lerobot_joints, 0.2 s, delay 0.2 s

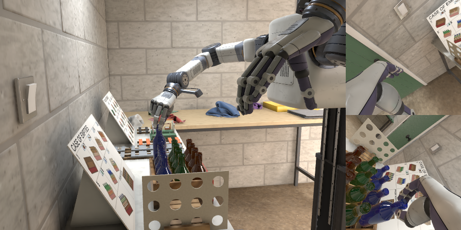R joints 85 70 -107 119 85 -19 -28, 497 -190 218, 35 13 -93, 33 91 25, 17, tips 15 30 124, 23 62 125, 6 62 125, -10 43 56, -22 42 51. L joints 110 112 -85 134 -93 78 -157, 349 430 390, 0 0 -100, -100 0 0, 96, tips 15 12 123, 21 -106 124, 4 -106 125, -13 -107 122, -28 -104 102. Torso joints 795. Base. Camera 580 895 467, -12 -97 -19, -99 13 -2
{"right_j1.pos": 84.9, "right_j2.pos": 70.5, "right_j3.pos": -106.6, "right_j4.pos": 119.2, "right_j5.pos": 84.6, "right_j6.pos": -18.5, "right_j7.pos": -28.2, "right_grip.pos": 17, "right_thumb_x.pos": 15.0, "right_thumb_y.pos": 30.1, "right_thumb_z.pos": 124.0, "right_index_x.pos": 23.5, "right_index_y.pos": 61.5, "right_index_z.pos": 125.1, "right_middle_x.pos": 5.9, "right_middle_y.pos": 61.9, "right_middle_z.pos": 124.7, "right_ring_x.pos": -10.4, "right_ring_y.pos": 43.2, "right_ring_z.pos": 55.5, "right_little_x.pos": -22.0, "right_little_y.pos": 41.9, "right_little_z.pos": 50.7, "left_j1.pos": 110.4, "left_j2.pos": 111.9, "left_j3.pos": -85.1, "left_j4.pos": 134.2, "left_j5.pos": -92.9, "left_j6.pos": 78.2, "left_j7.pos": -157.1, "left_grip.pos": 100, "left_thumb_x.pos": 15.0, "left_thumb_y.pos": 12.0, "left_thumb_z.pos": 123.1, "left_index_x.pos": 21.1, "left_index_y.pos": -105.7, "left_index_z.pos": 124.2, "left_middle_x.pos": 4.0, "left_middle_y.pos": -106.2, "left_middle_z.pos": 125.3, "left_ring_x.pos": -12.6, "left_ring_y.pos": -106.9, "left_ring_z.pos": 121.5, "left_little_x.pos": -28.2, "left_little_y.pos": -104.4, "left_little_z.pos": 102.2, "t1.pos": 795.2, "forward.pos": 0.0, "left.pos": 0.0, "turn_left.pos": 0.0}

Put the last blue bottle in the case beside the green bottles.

{"right_j1.pos": 77.4, "right_j2.pos": 67.4, "right_j3.pos": -108.1, "right_j4.pos": 114.6, "right_j5.pos": 78.5, "right_j6.pos": -11.6, "right_j7.pos": -27.3, "right_grip.pos": 2, "right_thumb_x.pos": 17.9, "right_thumb_y.pos": 54.6, "right_thumb_z.pos": 114.9, "right_index_x.pos": 21.5, "right_index_y.pos": 49.6, "right_index_z.pos": 121.1, "right_middle_x.pos": 6.0, "right_middle_y.pos": 51.1, "right_middle_z.pos": 119.9, "right_ring_x.pos": -10.6, "right_ring_y.pos": 43.5, "right_ring_z.pos": 55.4, "right_little_x.pos": -21.6, "right_little_y.pos": 41.9, "right_little_z.pos": 50.7, "left_j1.pos": 110.5, "left_j2.pos": 112.1, "left_j3.pos": -85.1, "left_j4.pos": 134.2, "left_j5.pos": -92.9, "left_j6.pos": 78.2, "left_j7.pos": -157.2, "left_grip.pos": 100, "left_thumb_x.pos": 15.0, "left_thumb_y.pos": 12.0, "left_thumb_z.pos": 123.1, "left_index_x.pos": 21.1, "left_index_y.pos": -105.6, "left_index_z.pos": 124.2, "left_middle_x.pos": 4.0, "left_middle_y.pos": -106.2, "left_middle_z.pos": 125.3, "left_ring_x.pos": -12.6, "left_ring_y.pos": -106.9, "left_ring_z.pos": 121.5, "left_little_x.pos": -28.2, "left_little_y.pos": -104.4, "left_little_z.pos": 102.2, "t1.pos": 795.2, "forward.pos": 0.0, "left.pos": 0.1, "turn_left.pos": 0.0}
